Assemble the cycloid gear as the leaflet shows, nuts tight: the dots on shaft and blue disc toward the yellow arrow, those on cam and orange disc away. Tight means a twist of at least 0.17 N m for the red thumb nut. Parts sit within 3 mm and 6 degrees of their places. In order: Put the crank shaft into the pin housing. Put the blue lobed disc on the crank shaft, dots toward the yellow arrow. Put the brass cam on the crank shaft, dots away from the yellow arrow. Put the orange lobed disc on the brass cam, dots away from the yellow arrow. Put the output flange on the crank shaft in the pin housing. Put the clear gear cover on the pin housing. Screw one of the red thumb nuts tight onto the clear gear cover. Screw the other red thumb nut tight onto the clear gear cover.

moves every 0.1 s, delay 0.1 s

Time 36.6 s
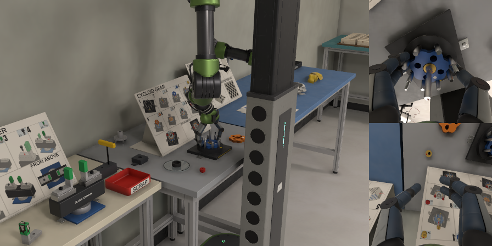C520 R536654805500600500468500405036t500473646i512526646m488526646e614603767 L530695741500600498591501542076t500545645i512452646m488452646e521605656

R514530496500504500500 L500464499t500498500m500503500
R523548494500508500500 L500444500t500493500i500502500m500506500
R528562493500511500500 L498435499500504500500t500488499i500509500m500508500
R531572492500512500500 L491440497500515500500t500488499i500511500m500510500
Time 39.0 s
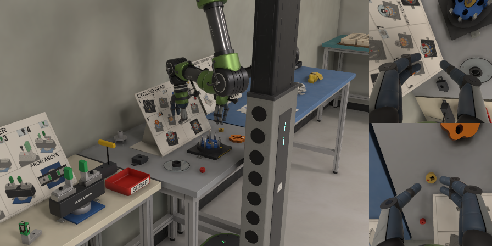C520 R549692801500600500451500413036t500473646i512526646m488526646e617602766 L494662730491589544530545416037t500527645i512474646m488474647e542600650

L465495492478560511500
R500502500 L463495493474559506500
L461494493472558503500
L460494492477558505500
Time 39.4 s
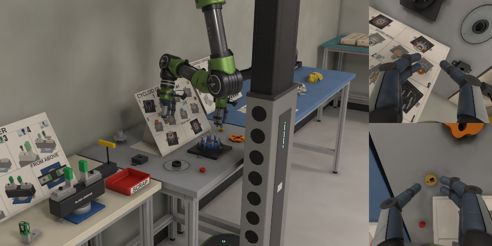C520 R549695801500600500451500413036t500473646i512526646m488526646e615602766 L483661727504596527465527410037t500527645i512474646m488474647e537604658

L461494490484558508500
L464495489492552510500
L468495490496543510500
L475496492499531508500
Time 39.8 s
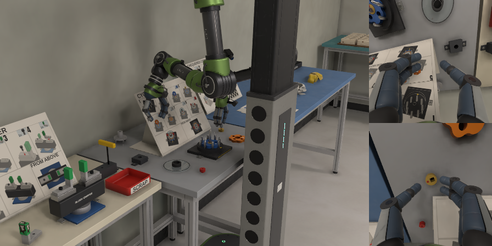C520 R549695802500600500451500413036t500473646i512526646m488526646e616602766 L470660724507600502417507445037t500527645i512474646m488474647e534606664

L481497494500521506500
L488498497
hold
L498499500500502501500
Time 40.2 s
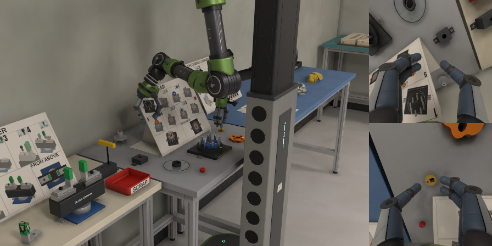C520 R549695801500600500451500413036t500473646i512526646m488526646e616602766 L463659722500600500404500471037t500527645i512474646m488474647e537605663

hold
hold
hold
hold
R500500500
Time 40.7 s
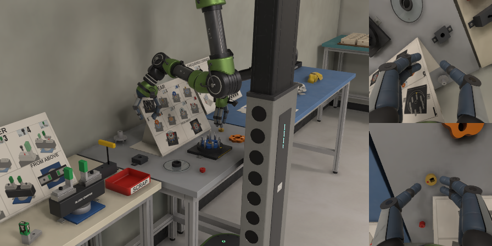C520 R549695801500600500451500413036t500473646i512526646m488526646e616602766 L463658722500600500404500473037t500527645i512474646m488474647e537605663

R499500500
hold
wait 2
R501505500
R501510500
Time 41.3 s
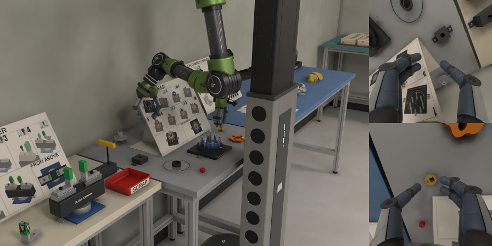C520 R549695801500600500451500413036t500473646i512526646m488526646e615602766 L463658722500600500404500473037t500527645i512474646m488474647e537605663

R501516500
R501518500
R500516500
R501511500
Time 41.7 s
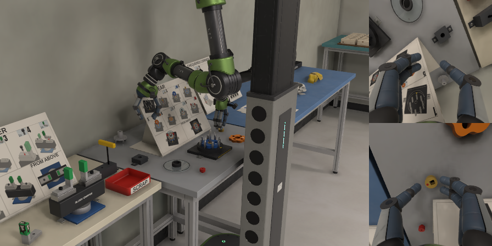C520 R549699801500600500451500413036t500473646i512526646m488526646e614603767 L463658722500600500404500473037t500527645i512474646m488474647e537605663

R501506500
hold
R500501500
Rt500505500i500496500m500496500
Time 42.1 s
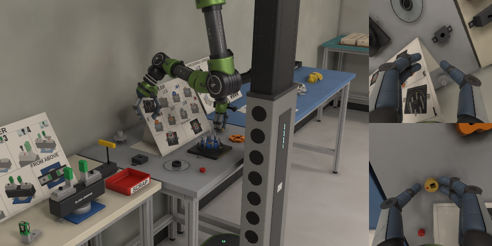C520 R549702802500600500451500413036t500473646i512526646m488526646e613604767 L463658722500600500404500473037t500527645i512474646m488474647e537605663

Ri500495500m500495500
Rt500505500
Rt500505500i500495500m500495500
Rt500505500i500495500m500495500
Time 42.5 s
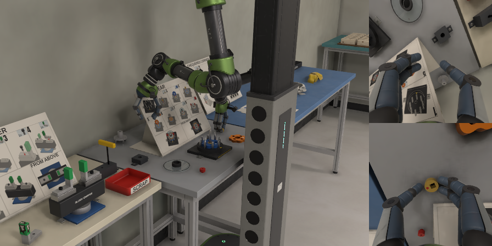C520 R549702802500600500451500413028t500477646i512522646m488522646e612604767 L463658722500600500404500473037t500527645i512474646m488474647e537605663

Rt500505500
Rt500501500i500500501m500495500
Rt500503498i500498499m500498499
Rt500507497i500495498m500496498
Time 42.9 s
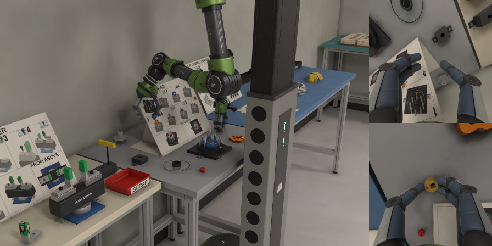C520 R549702802500600500451500413022t500480646i512520647m488519647e612604767 L463658722500600500404500473037t500527645i512474646m488474647e537605663

Rt500509497i500494498m500496498
Rt500506498i500496498
Ri500495499
hold
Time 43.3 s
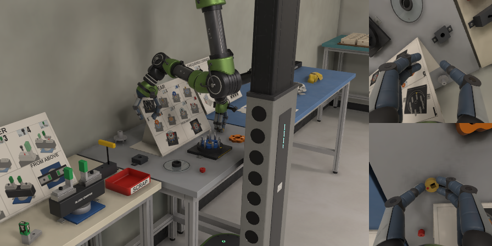C520 R549702802500600500451500413020t500482645i512519646m488519646e612604767 L463658722500600500404500473037t500527645i512474646m488474647e537605663

hold
R500488498500499500500t500506498i500494498
R498476493499496500500m500495499
R494462479499490500500
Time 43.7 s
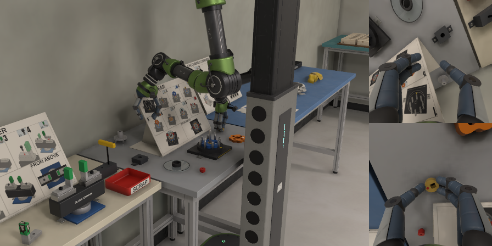C520 R549701801500600500451500413020t500482645i512519647m488519646e613604767 L463658722500600500404500473037t500527645i512474646m488474647e537605663

R490456463499482500500
R485454448500474500500t500507498i500494498
R483456438499467500500i500493498m500494498
R481459432499462500500
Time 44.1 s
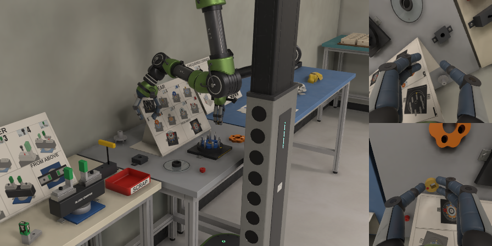C520 R545687790500600500469500405020t500482645i512519646m488519647e620601775 L463658722500600500404500473037t500527645i512474646m488474647e537605663

R480462429498459500500
R479464427498459500500
R479465426498459499500
R480468425498462499500
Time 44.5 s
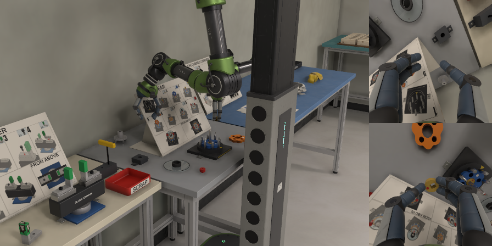C520 R538675768500600499513500401020t500482645i512519646m488518646e614601794 L463658722500600500404499473037t500527645i512474646m488474647e537605663

R480472427498465499500
R483481436498473500500
R486492449499480500500
R491508467499488500500
